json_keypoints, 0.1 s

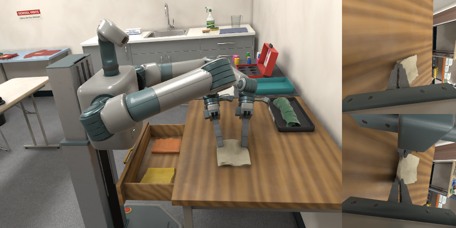R 482 4 849, 17 -60 -78, 0 -80 60, 5. L 582 4 849, -9 -60 -80, 0 -80 60, 4. Base. Camera 471 -1057 1497, -16 89 -42, 99 14 -9
{"right": {"points": [461.5, 75.3, 943.1, 481.9, 13.9, 841.2, 481.9, -6.2, 856.5]}, "left": {"points": [592.7, 75.6, 944.6, 582.0, -5.5, 856.0, 581.9, 13.4, 841.9]}, "base": [0.0, 0.0, 0.000]}

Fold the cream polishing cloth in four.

{"right": {"points": [461.4, 76.2, 943.6, 481.8, 18.6, 838.8, 481.8, -9.4, 860.2]}, "left": {"points": [592.2, 77.1, 944.6, 581.8, -8.6, 859.6, 581.8, 18.1, 839.3]}}
